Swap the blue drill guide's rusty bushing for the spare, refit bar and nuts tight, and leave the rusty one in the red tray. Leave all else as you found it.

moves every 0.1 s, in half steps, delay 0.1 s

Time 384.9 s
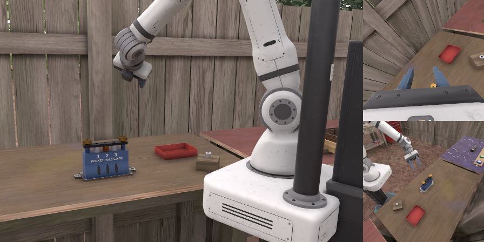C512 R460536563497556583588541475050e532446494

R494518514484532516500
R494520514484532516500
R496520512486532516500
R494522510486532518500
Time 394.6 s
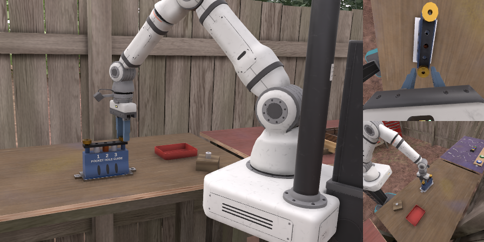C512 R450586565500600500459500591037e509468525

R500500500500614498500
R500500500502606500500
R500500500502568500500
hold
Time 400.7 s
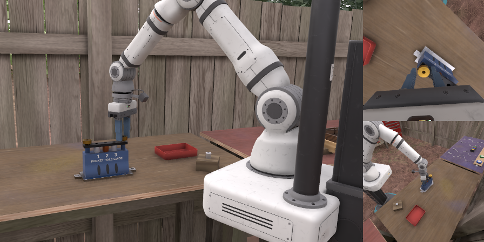C512 R450586565500600500442500418037e509468524

R500500500500614500500
R500500500500614500500
R500500498500614500500
R500500500500614500500
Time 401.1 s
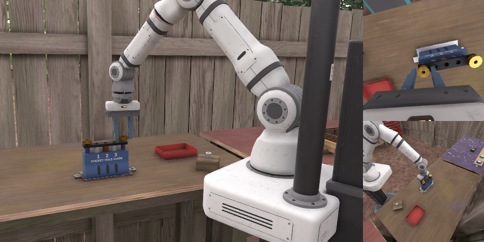C512 R450586565500600500401500488037e509468524

R500500500502614498500
R500498500502614498500
R500498500500614500500
R502500500500614500500
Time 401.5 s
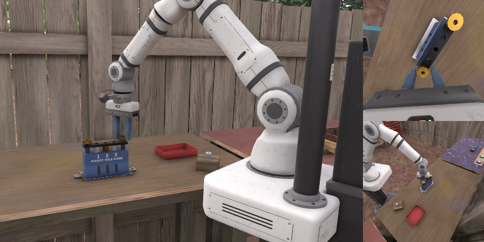C512 R450586565501600500425500566037e509468524

R502500500500614500500
R500500498502614500500
R500498500502614498500
R500500500500606498500
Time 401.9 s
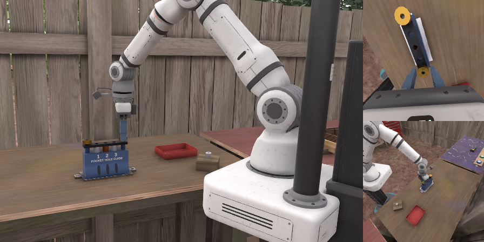C512 R450586565500600500499500600037e509468524

R500500500500568500500
R500500500
hold
R500500500500500500479
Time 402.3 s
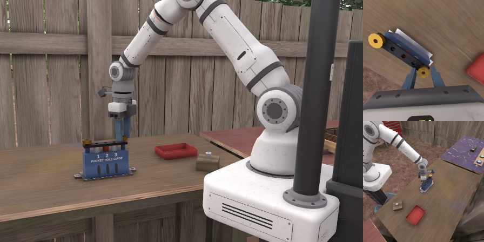C512 R450586565500600500539500592037e509468524

hold
hold
hold
hold
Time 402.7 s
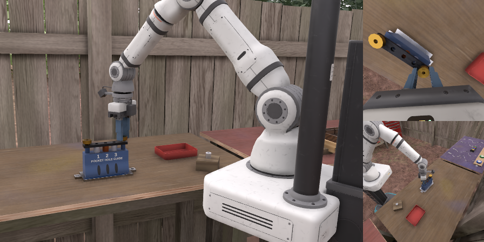C512 R450586565500600500539500592029e509468524

hold
R500498500500492500500
R500498500500452500500
R500498500500410500500
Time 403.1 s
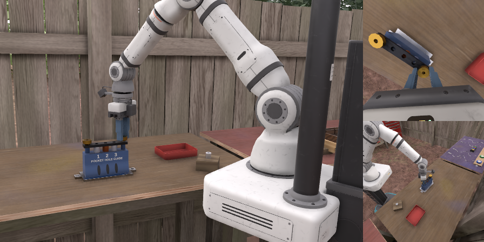C512 R450586565500600500533500594029e509468524

R500498500500390502500
R500498502500388502500
R500498502498388500500
R500498502500386500500
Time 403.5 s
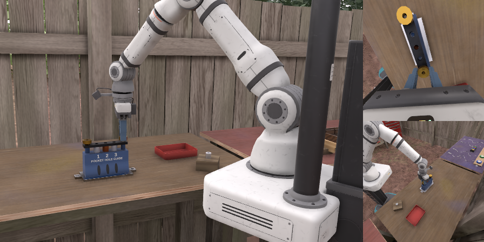C512 R450586565500600500456500590029e509468524

R500498502500386500500
R500498502498386500500
R500498502498386502500
R500498502498386502500
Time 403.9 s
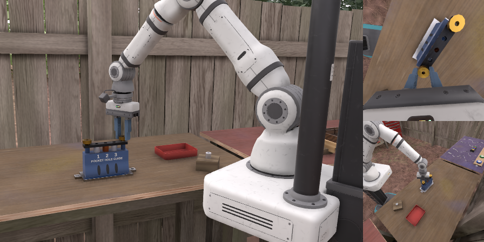C512 R450586565500600500404500528028e509468524

R500498502500386502500
R500498502500386502500
R500498502500386502500
R498498502500386502500
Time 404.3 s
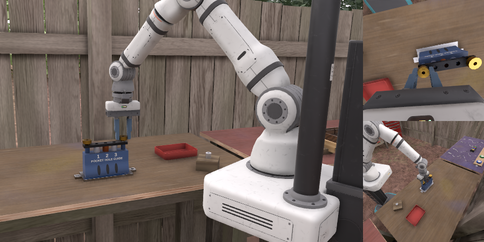C512 R450586565500600500415500447028e509468524

R498498502500386502500
R498498502500384502500
R498498502498384502500
R498498502498386502500
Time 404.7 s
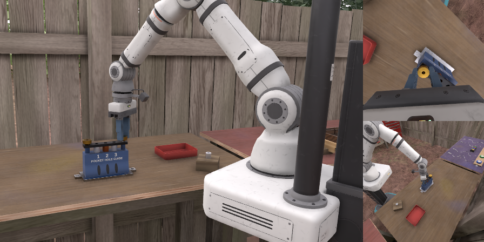C512 R450586565500600500483500401028e509468524

R498498502498386502500
R498498502500386502500
R498498500500386500500
R498498500500386500500
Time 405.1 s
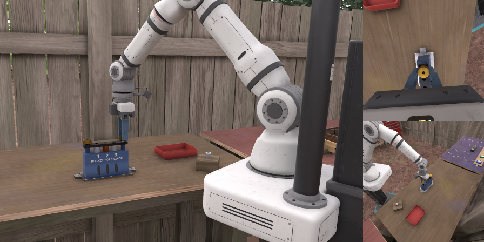C512 R450586565500600500562500421028e509468524

R498498500498386502500
R498498500498386502500
R500498500500386502500
R500498500500386502500
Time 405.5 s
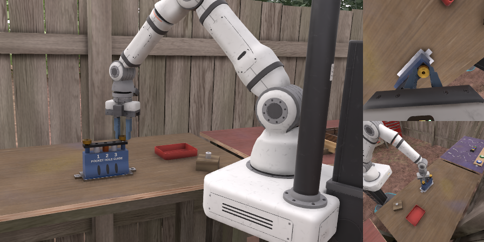C512 R450586565500600500600500493028e509468524

R500498500500386502500
R500498500498394502510
R500498500498432500509
R500498500500474500500
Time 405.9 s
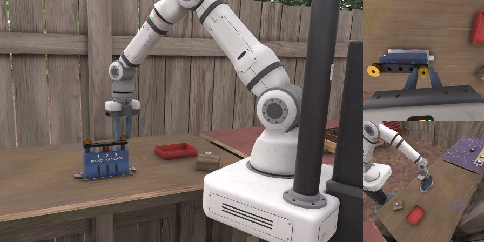C512 R450585565500600500576500565031e509468524

hold
hold
hold
R500500500500548500500
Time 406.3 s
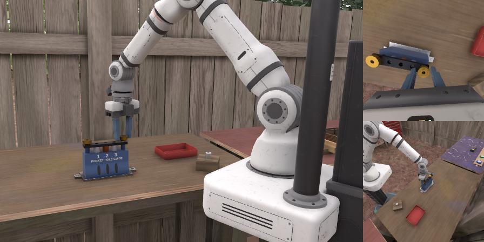C512 R450585565500600500573500569037e509467524

R500500500500594500500
R500500500500612500500
R500500500500614500500
R502500500500614498500
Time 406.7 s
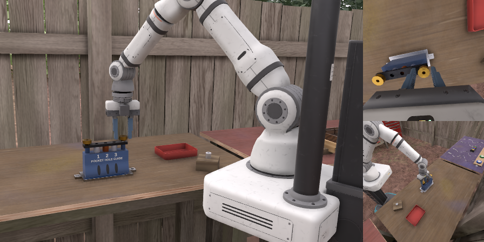C512 R450585565500600500599500512037e509468524

R502500500500614498500
R500500500502614498500
R500498500502614500500
R500498500502614500500
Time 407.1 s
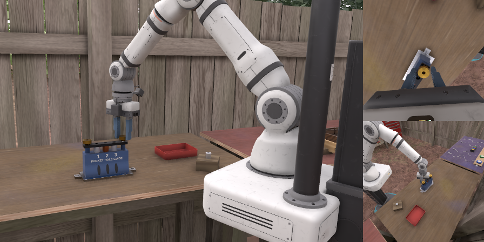C512 R450586565500600500575500434037e509467524

R500500500500614500500
R500500500500614498500
R500500500500614498500
R500500500500614500500
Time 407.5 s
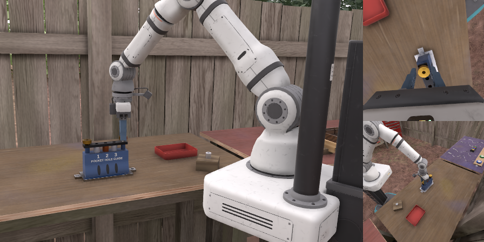C512 R450585565500600500501500400037e509468524

R500500498500614500500
R500498500500614500500
R500498500500614498500
R502500500500614498500
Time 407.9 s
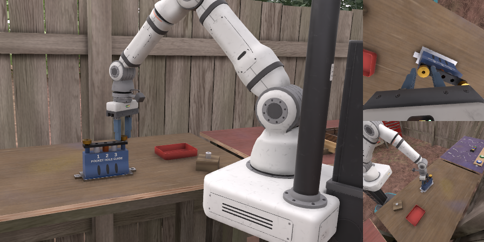C512 R450585565500600500426500432037e509468524

R500500500502614498500
R500500500502614500500
R500500498502614500500
R502500500500614500500
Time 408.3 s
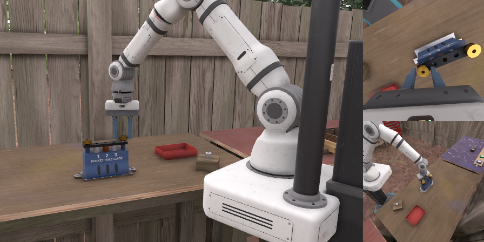C512 R450586565500600500400500510037e509468524

R500498500500614500500
R500498500500614500500
R500498500500614500500
R500500500500614498500
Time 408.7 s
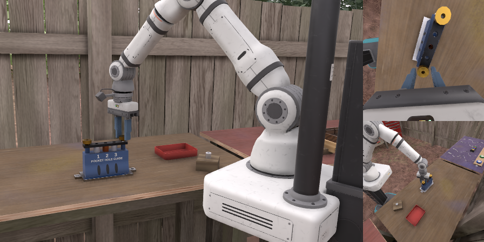C512 R450585565500600500441500580037e509467524

R500500500502614498500
R500500500502614498500
R500500498500606500500
R500500500500566500500
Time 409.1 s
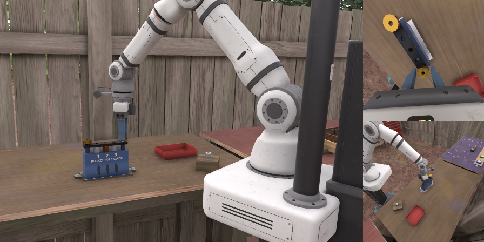C512 R450585565500600500519500598037e509468524

R502500500500524500500
R500498500500504500500
R500498500500500500479
hold
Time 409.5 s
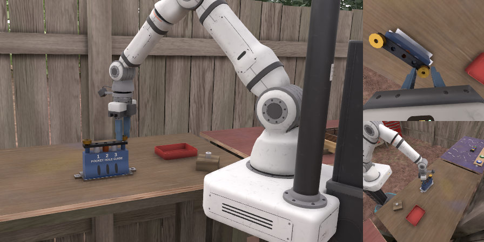C512 R450585565500600499539500592037e509468524

hold
hold
R502500500500492500500
R502500500500454500500
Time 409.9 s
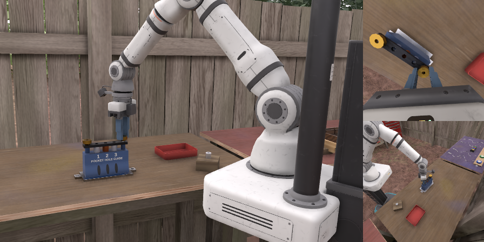C512 R450585565500600499538500593028e509468524

R502500500500412500500
R500500502500390502500
R500500502500386502500
R500500502500386502500
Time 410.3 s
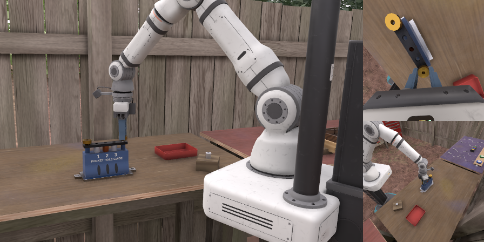C512 R450585565500600500476500597027e509467524

R500500502498386502500
R500500502498386502500
R500500502498386500500
R500500502500386500500
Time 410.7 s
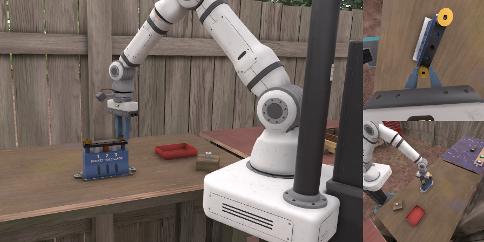C512 R450585565500600500412500547027e509467524

R500500502498386502500
R500500502498386500500
R500500502500386500500
R500500502500386502500
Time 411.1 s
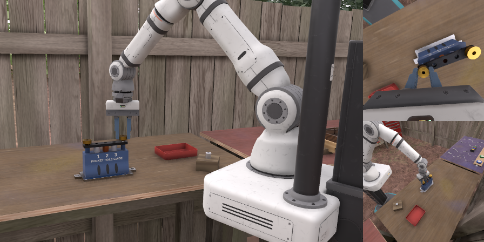C512 R450585565500600500406500466027e509467524

R498500502498386502500
R498500502498386502500
R498500502498386502500
R498500502500386502500
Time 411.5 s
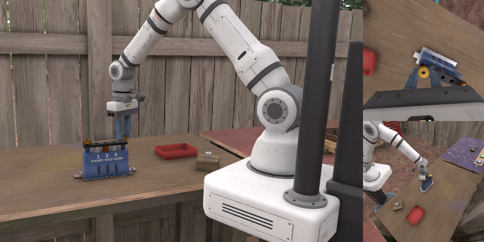C512 R450585565501600500462500407027e509467524

R498500502498386502500
R498500502498386502500
R498500502498386502500
R498500500498386502500
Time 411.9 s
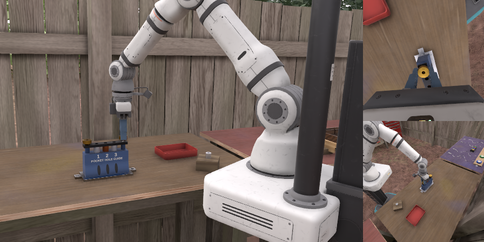C512 R450585565501600500544500410027e509467524

R498500500498386502500
R498500500498386502500
R498500500498386502500
R498500500498384500500
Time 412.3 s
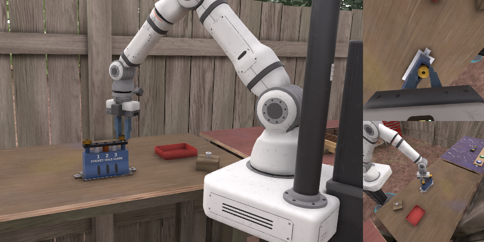C512 R450585565500600500596500472027e509467524

R500500500498384500500
R500500500498386502500
R500500500498394500510
R500500500498432500500
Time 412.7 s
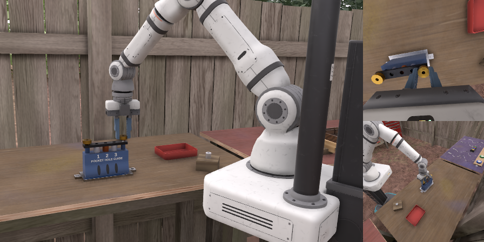C512 R450585565500600500585500553027e509467524

hold
hold
R500500500500500500500
hold
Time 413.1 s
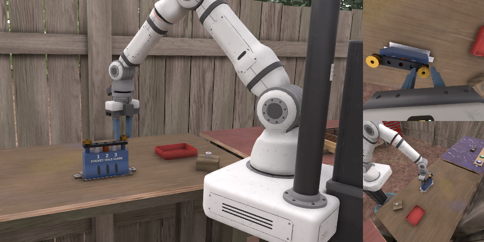C512 R450585565500600500573500569037e509467524

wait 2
R500498500500546500500
R500498500500592500500
R500500500500610500500
R502500500502610500500
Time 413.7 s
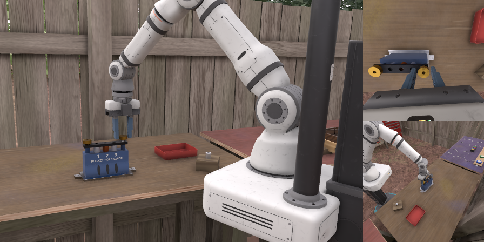C512 R450585565500600500595500533037e509467524

R502500500502612498500
R500498498500612498500
R500500500500612500500
R500500500500612500500
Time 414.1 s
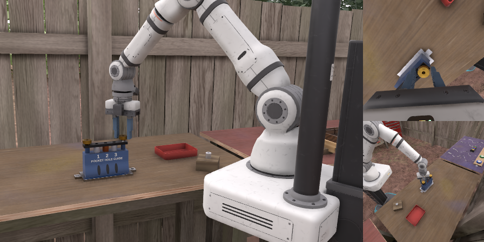C512 R450585565500600500588500453037e509467524

R500500500500612500500
R500498500500612498500
R500500500500612498500
R500500500502610498500
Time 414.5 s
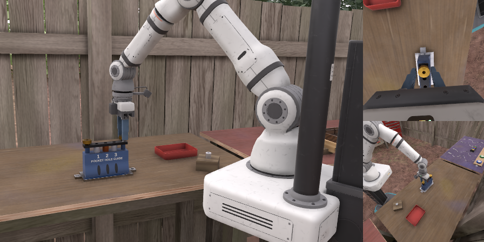C512 R450585565500600499526499403037e509467524

R500500500502610500500
R500498498500612500500
R502498500500612500500
R500500500500612498500
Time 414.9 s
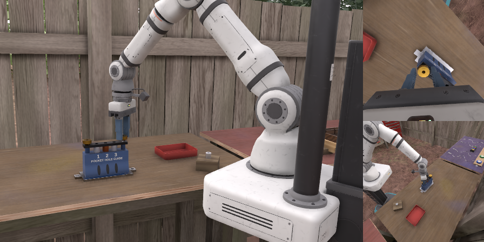C512 R450585565500600500447500415037e509467524

R500500500500612498500
R500500500500612500500
R500500500502612500500
R500500500502612500500
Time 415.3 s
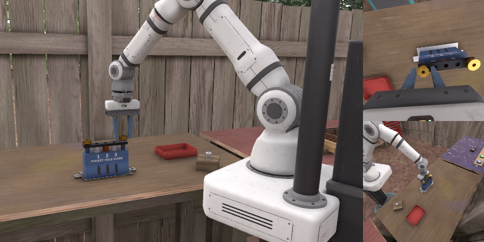C512 R450585565500600500402500481037e509467524

R500500500500610500500
R502498500500610500500
R502498500500612498500
R500500498500612498500
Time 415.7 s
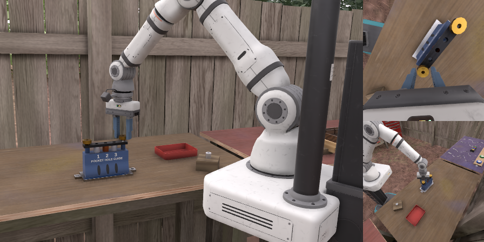C512 R450585565500600500419500558037e509467524

R498500500500612500500
R500500500502612500500
R502498500502612500500
R500500498500604500500
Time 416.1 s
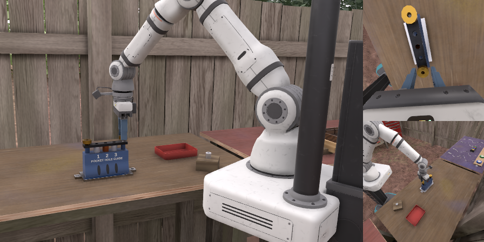C512 R450585565500600500488500599037e509467524

R500500500500566500500
hold
hold
R500498500500500500479
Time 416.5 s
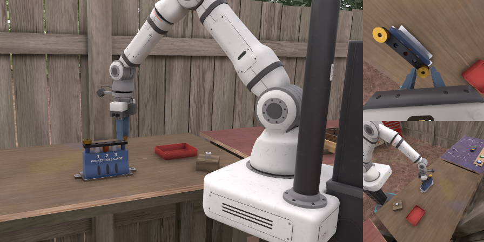C512 R450585565500600500527500596037e509467524

hold
hold
hold
R500500500500492500500
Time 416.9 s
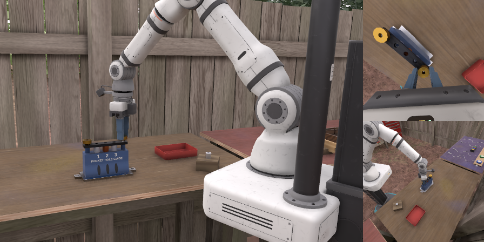C512 R450585565500600500527500596029e509467524

R500500500500454500500
R500500502500414500500
R500500502500392500500
R500500502500388500500
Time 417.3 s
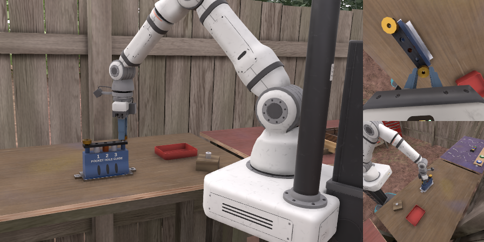C512 R450585565500600500485500599029e509467524

R500500502500388500500
R500500502498388502500
R500500502498388502500
R500500502500388500500
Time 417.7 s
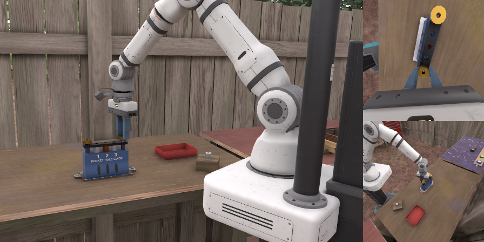C512 R450585565500600500417500556029e509467524

R500500502500388500500
R500500502500388500500
R500500502500390500500
R500500502500388502500
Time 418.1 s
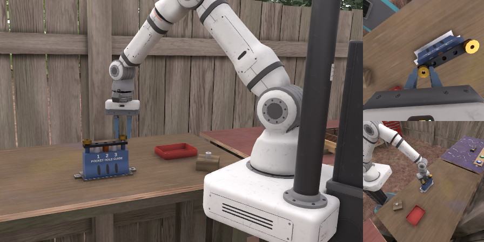C512 R450585565500600500402500478029e509467524

R498500502498388502500
R498500502498388500500
R498500502500388502500
R498500502500388502500
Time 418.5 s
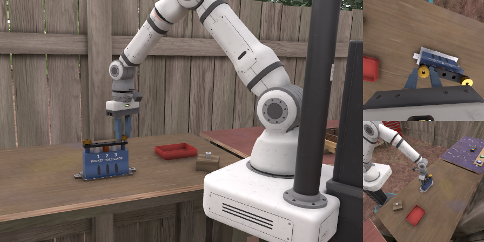C512 R450585565501600499449500414028e509467524

R498500502500388502500
R498500502498388502500
R498500502498390502500
R498500502500390502500
